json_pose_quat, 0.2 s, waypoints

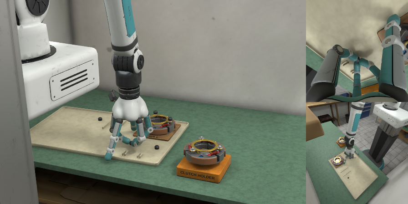R 534 85 16, 0 0 -100, 20 -98 0, 8, tips 0 -11 132, 101 -33 140, 8 10 133, -7 10 132, -95 -31 143. Base. Camera -559 -677 667, 79 49 -37, 52 -85 -2
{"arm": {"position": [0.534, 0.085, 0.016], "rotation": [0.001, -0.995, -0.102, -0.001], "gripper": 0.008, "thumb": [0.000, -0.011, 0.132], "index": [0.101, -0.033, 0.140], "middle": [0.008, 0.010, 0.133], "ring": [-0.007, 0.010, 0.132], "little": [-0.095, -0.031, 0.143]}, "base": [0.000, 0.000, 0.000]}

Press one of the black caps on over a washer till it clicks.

{"arm": {"position": [0.535, 0.078, 0.041], "rotation": [0.000, -0.995, -0.102, 0.000], "gripper": 0.000, "thumb": [0.000, -0.001, 0.125], "index": [0.100, -0.032, 0.140], "middle": [0.002, 0.002, 0.126], "ring": [-0.001, 0.003, 0.126], "little": [-0.099, -0.033, 0.140]}}
